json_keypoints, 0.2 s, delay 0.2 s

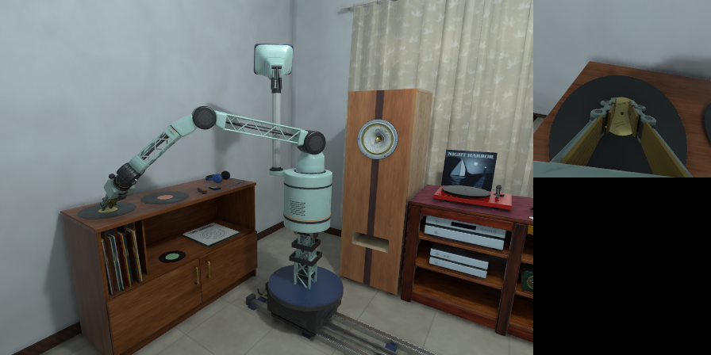R -740 906 34, 5 77 -64, 100 -7 -1, 31. Base. Camera -1666 -726 555, 83 51 -22, 52 -85 -1
{"arm": {"points": [-746.7, 813.7, 110.8, -765.6, 907.9, 34.7, -715.2, 904.1, 34.2]}, "base": [0.0, 0.0, 0.000]}

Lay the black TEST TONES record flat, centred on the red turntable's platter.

{"arm": {"points": [-749.0, 795.8, 108.8, -767.3, 889.3, 31.5, -716.9, 885.2, 31.3]}, "base": [0.0, 0.0, -0.001]}
